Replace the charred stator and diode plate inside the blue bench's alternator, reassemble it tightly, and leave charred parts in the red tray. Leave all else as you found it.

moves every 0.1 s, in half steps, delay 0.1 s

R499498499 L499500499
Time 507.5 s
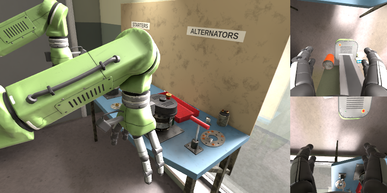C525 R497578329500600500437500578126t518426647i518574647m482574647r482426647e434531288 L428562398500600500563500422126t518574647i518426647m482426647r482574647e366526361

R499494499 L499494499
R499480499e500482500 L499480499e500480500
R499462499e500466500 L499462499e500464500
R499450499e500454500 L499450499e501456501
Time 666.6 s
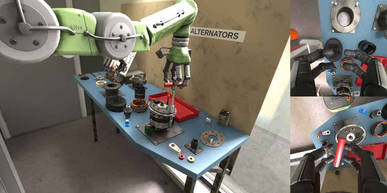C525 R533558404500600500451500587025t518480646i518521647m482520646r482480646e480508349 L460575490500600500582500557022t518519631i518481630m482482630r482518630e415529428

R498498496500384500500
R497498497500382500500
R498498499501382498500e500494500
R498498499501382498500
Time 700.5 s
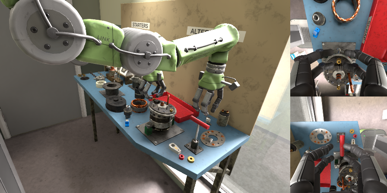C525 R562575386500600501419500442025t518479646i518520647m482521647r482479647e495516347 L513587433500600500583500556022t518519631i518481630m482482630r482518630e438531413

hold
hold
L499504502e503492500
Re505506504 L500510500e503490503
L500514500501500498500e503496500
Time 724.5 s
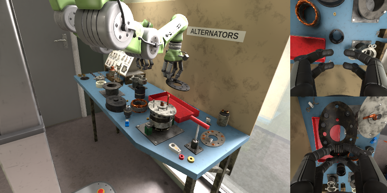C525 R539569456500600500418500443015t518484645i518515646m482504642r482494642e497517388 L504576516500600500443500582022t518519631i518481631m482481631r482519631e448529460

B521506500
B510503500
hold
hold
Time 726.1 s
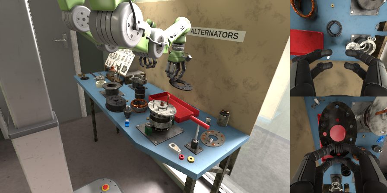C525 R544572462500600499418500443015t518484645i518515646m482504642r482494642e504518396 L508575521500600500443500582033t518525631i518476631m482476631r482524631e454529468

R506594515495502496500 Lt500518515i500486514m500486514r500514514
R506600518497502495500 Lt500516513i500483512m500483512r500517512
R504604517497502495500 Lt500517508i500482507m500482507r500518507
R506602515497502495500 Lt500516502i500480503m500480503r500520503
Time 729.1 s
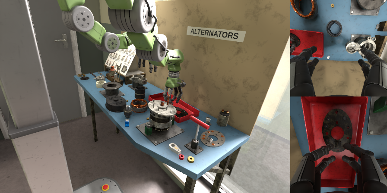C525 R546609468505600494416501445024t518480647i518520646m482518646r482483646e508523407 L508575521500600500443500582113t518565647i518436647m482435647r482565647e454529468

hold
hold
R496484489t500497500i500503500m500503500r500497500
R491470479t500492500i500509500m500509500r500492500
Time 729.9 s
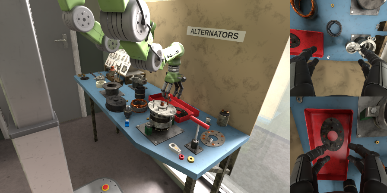C525 R543597460505600495417501445055t518464647i518535647m482535646r482465647e503530398 L508575521500600500443500582113t518565647i518436647m482435647r482565647e454529468

R470422427502500504500t500482500i500519500m500519500r500481500
R467426425502500504500t500482500i500519500m500519500r500481500
R466430422t500482500i500519500m500519500r500481500
R465434418500498503500t500486500i500517500m500516500r500483500
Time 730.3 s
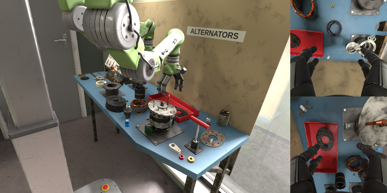C525 R537581445504600498417502444100t518441647i518558647m482558647r482442647e496534384 L508575521500600500443500582113t518565647i518436647m482435647r482565647e454529468

R463448411502498504500t500490500
R459466406502498504500t500494500e458484426 Le502502501
R459490403t500498500e450486419 Le502504501
R459516408499498504500
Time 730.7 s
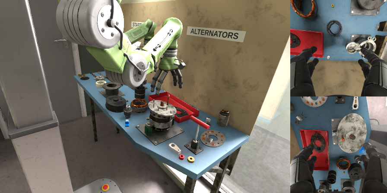C525 R529572427502600500418502443126t518428647i518572647m482571647r482428647e488533369 L508575521500600500443500582113t518565647i518436647m482435647r482565647e454529468

R472552437
R487572468500500503500
R498566490
R500546497
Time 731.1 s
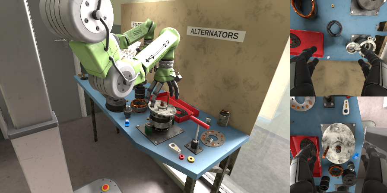C525 R524583416500600500418500443126t518428647i518572647m482571647r482428647e480536356 L508575521500600500443500582113t518565647i518436647m482435647r482565647e454529468

R498522499
hold
R497500497
hold
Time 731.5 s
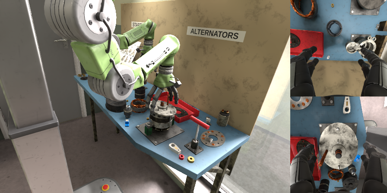C525 R524587416500600500418500443126t518428647i518572647m482571647r482428647e479538355 L508575521500600500443500582113t518565647i518436647m482435647r482565647e454529468

R498502499
R498512499
R498522499
R500528500
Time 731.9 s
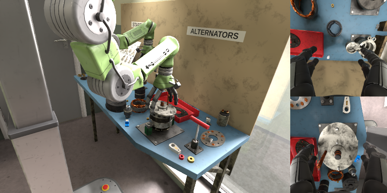C525 R524589416500600500418500443126t518428647i518572647m482571647r482428647e479538355 L508575521500600500443500582113t518565647i518436647m482435647r482565647e454529468

R498530499
R498530499
R498524499
R498514499
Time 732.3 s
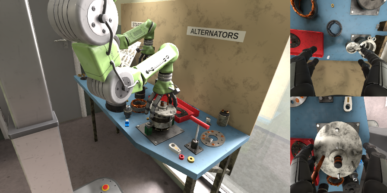C525 R524595417500600500418500443126t518428647i518572647m482571647r482428647e479540354 L508575521500600500443500582113t518565647i518436647m482435647r482565647e454529468

hold
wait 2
Rt500506500i500495500m500495500r500505500
Rt500512500i500490500m500489500r500510500
Rt500512500i500489500m500489500r500511500
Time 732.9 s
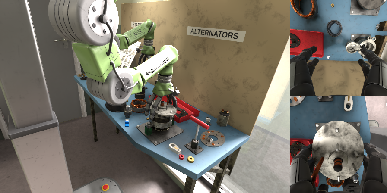C525 R524596417500600500418500443121t518432647i518569647m482568647r482431647e479540354 L508575521500600500443500582113t518565647i518436647m482435647r482565647e454529468

Rt500509499i500490499m500489499r500510499
Rt500504500i500490500m500489500r500510500
Rt500493500i500499500m500501500r500501500
Rt500509503i500481502m500480502r500520502
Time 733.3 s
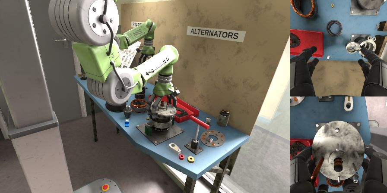C525 R524597417500600500418500443101t518441647i518557647m482557646r482442647e479540354 L508575521500600500443500582113t518565647i518436647m482435647r482565647e454529468

Rt500528501i500458497m500457496r500543497
Rt500544498i500442489m500441488r500559489
hold
R498494496t500538498i500442488m500441487r500557489
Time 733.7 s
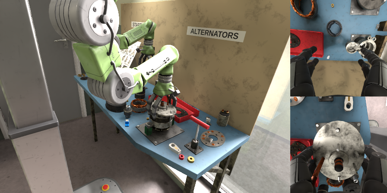C525 R524597417499600500418499443097t519443647i518556647m482556647r482444647e479540355 L508575521500600500443500582113t518565647i518436647m482435647r482565647e454529468

R498488496m500440487
R497480497t499537498
R497472497
R497468497
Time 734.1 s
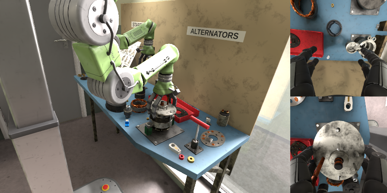C525 R524595417499600500418499443098t519443647i518556647m482556647r482445647e479540354 L508575521500600500443500582113t518565647i518436647m482435647r482565647e454529468

R497466497
R498458499
R498444499500500497500
R498444499
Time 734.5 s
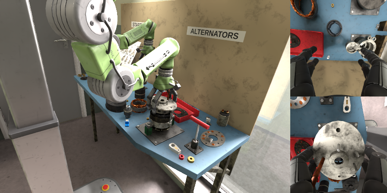C525 R524588417500600500418500443098t519443647i518556647m482556647r482445647e479539355 L508575521500600500443500582113t518565647i518436647m482435647r482565647e454529468

R498454499
R501470498
R503484500
hold
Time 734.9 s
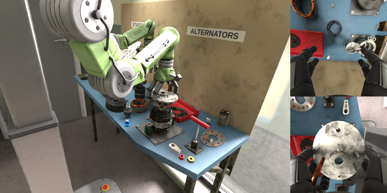C525 R524580416500600500418500443098t519443647i518556647m482556647r482445647e480536356 L508575521500600500443500582113t518565647i518436647m482435647r482565647e454529468

hold
R497498497
hold
hold
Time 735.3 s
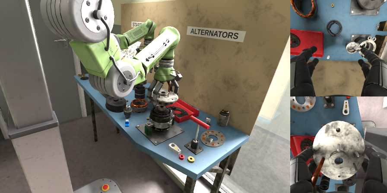C525 R524580416500600500418500443098t519443647i518556647m482556647r482445647e480536356 L508575521500600500443500582113t518565647i518436647m482435647r482565647e454529468

R496498499
hold
hold
hold
R512490492 L500492487500504500500
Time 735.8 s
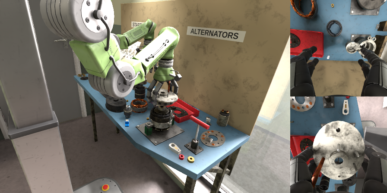C525 R524580417500600500418500443098t519443647i518556647m482556647r482445647e480536356 L508575521500600500443500582113t518565647i518436647m482435647r482565647e454529468

R528482482 L502486470500512500500
R555480468 L508490441500524500500
R579484456 L511500415500536500500
R595484449 L514508397500544500500
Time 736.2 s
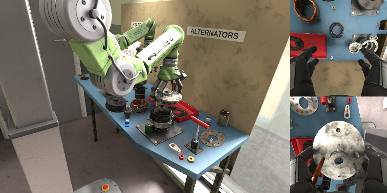C525 R530578413500600500418500443098t519443647i518556647m482556647r482445647e481535357 L509573516500600500450500587113t518565647i518436647m482435647r482565647e454530465

R603484446 L515512389500546500500
R604484444 L515512389500546500500
R603482446 L515512389499546502500
R603482446 L515512389499548502500
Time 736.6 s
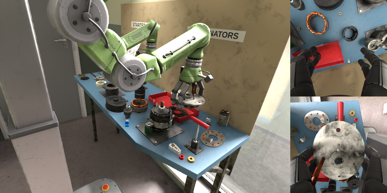C525 R550576403499600500418500443097t519443647i518556647m482556647r482445647e488533361 L513576494500600501480499598113t518565647i518436647m482435647r482565647e449534453

R603482446 L515512389497548500500
R599484447 L513512391498546499500
R592484452 L515512389498546499500
R569486464 L515512389498548499500
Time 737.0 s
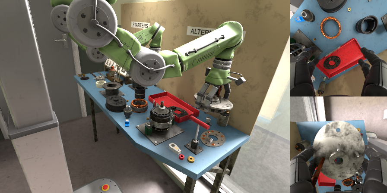C525 R572573392499600500418500443097t519443647i518556647m482556647r482445647e502529364 L516578471500600501515499599113t518565647i518436647m482435647r482565647e446536445

R546488476 L513512391497548500500
R520492488 L512512393497548500500
L512514393498546499500
L512522393498546499500
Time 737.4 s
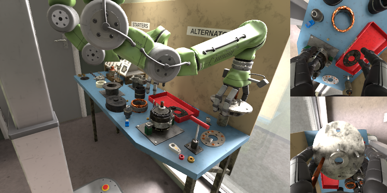C525 R583572386499600500418500443097t519443647i518556647m482556647r482445647e511526365 L520581448500600501547500588113t518565647i518436647m482435647r482565647e445537439

L512528395498544499500
R499496502 L511532402498542499500
L512532414498538499500
L509532437497528500500
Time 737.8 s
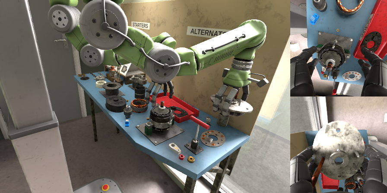C525 R583571386500600500418500443097t519443647i518556647m482556647r482445647e511526365 L523587426500600501573499568113t518565647i518436647m482435647r482565647e447538434

L504524461497516500500
L500512484498506499500
L497504497
hold
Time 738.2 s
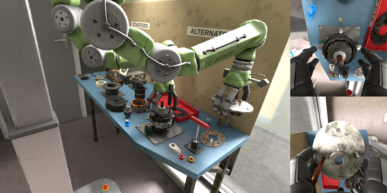C525 R583572386500600500418500443097t519443647i518556647m482556647r482445647e511526365 L524592416499600500582500557113t518565647i518436647m482435647r482565647e449538431

hold
L497498500
hold
L496498502
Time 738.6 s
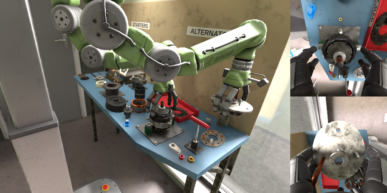C525 R583571386500600500418500443097t519443647i518556647m482556647r482445647e511526365 L524592416500600500582500557113t518565647i518436647m482435647r482565647e449538431

R497494503
hold
hold
hold
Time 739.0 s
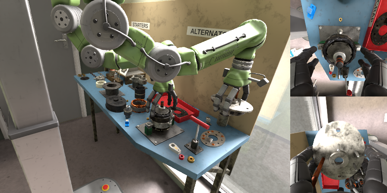C525 R583571386500600500418500443097t519443647i518556647m482556647r482445647e511526365 L524592416500600500582500557113t518565647i518436647m482435647r482565647e448538431

L496508502
L497518503500502500500
L497524503
L499524502
L497522500
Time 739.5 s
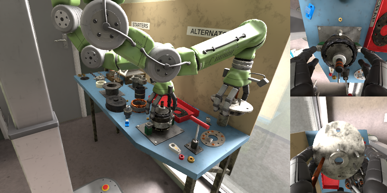C525 R583571386500600500418500443097t519443647i518556647m482556647r482445647e511526365 L524596417500600500582500557113t518565647i518436647m482435647r482565647e448539432

L497520500
hold
hold
hold
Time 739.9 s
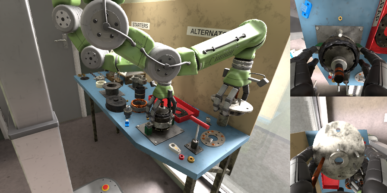C525 R583571386500600500418500443097t519443647i518556647m482556647r482445647e511526365 L524600417500600500582500557113t518565647i518436647m482435647r482565647e448539432

L496500502
Lt500497500i500502500m500502500r500499500
Lt500491500i500508500m500508500r500493500
Lt500488500i500511500m500511500r500489500
Lt500490500i500511500m500511500r500490500
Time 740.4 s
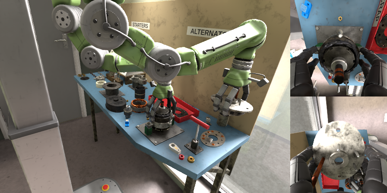C525 R583571386500600500418500443097t519443647i518556647m482556647r482445647e511526365 L524600417500600500582500557108t518562647i518438647m482438647r482563647e448539432

Lt500498501i500511500m500511500r500490500
L496498499i500509501r500492501
Lt500482501i500532498m500531498r500469499
Lt500465497i500551490m500551490r500447490
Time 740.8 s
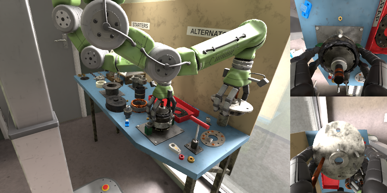C525 R583571386500600500418500443097t519443647i518556647m482556647r482445647e511526365 L524600417500600500582500557095t518557647i518446647m482446647r482557647e448539432

Lt500459495i500557485m500557486r500439486
L497490500
L497480500t500461495
L497472500
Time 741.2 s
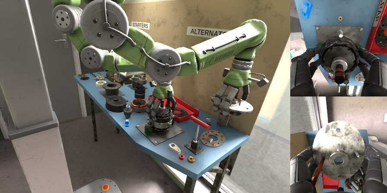C525 R583571386500600500418500443097t519443647i518556647m482556647r482445647e511526365 L524600417500600500582500557091t519555647i518448647m482448647r482556647e448539432

L498462499
L498452499
L500444500i500557485m500557485
L500422500
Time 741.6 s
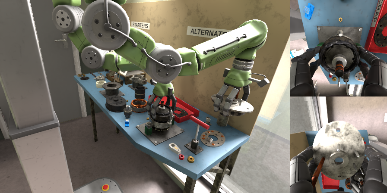C525 R584571386500600500418500443097t519443647i518556647m482556647r482445647e511526365 L524596417499600500582501557091t519555647i518448647m482448647r482556647e448539432

L500412500
Rt499536498i501441488m501440487r501557489 L500414500
L497432500
L498442499
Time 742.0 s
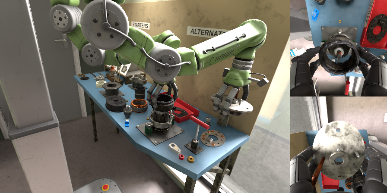C525 R583571386500600500418500443097t519443647i518556647m482556647r482445647e511526365 L524582417500600500582500557091t519555647i518448647m482448647r482556647e449536431

L500454500
L500470500
Re502500501 Le503490500
hold
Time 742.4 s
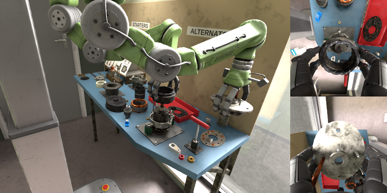C525 R583571386500600500418500443097t518443647i518556647m482556647r482445647e511526365 L524573417500600500582500557091t519555647i518448647m482448647r482556647e451533431

hold
L500494516500494500500
L504494535500486500500
L511496564500476497500
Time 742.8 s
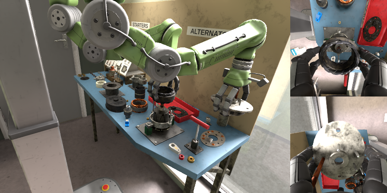C525 R583571386500600500418500443097t518443647i518556647m482556647r482445647e511526365 L524573418500600500582500558091t519555647i518448647m482448647r482556647e451532431

L515500588500470497500
L516512602500464497500
L518528606501462498500
L517540604501464498500
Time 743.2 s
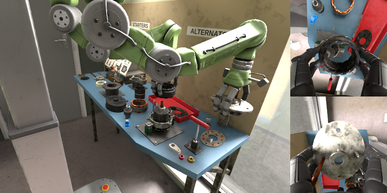C525 R583571386500600500418500443097t518443647i518556647m482556647r482445647e511526365 L528575434501600500568500573091t519555647i518448647m482448647r482556647e452533436

L517546601501464498500
L517546598500464497500
L517546598501464496500
L517546598501464496500
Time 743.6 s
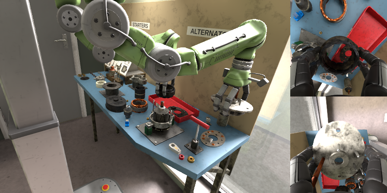C525 R583571386500600500418500443097t518443647i518556647m482556647r482445647e511526365 L532586456501600499546500589091t519555647i518448647m482448647r482556647e456535443

L516548599500464497500
L517550601500464497500
L517552595503466497500
L512558570503474497500
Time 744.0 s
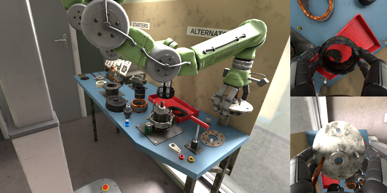C525 R583571386500600500418500443097t518443647i518556647m482556647r482445647e511526365 L536598477502600499522501598091t519555647i518448647m482448647r482556647e462533451

L506562542501484498500
L501550517
L499532504503498497500
L497520497
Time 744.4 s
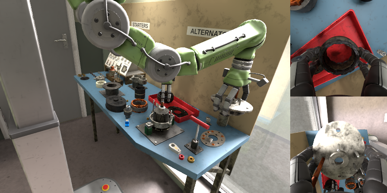C525 R583571387500600500418500443097t518443647i518556647m482556647r482445647e511526365 L538611487502600499509501600091t519555647i518448647m482448647r482556647e468530457

L498514496
L498504499
hold
hold
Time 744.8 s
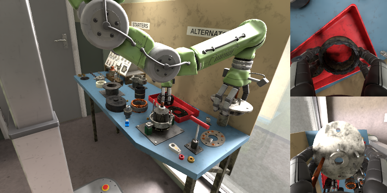C525 R583571386500600500418500443097t518443647i518556647m482556647r482445647e511526365 L539614487503600500509499600091t519555647i518448647m482448647r482555647e469529457

hold
L496512499t499470499i500545492m500545492r500453493
L494510498t500490501i500516500m500516500r500484501
L493506496t500501500i500500501m500499500r500501500
